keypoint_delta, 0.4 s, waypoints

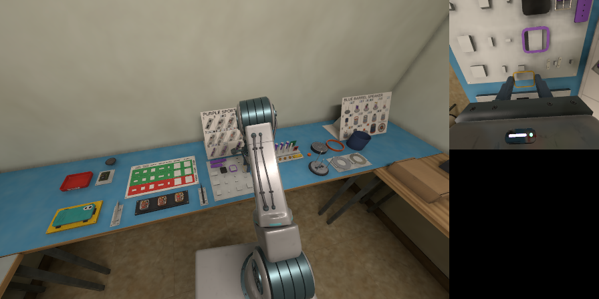R 131 735 608, 0 100 0, -25 0 97, 46. Base. Camera 771, 0 70 72, 100 0 0

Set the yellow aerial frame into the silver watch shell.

R586499512499501505502501496 B500500500
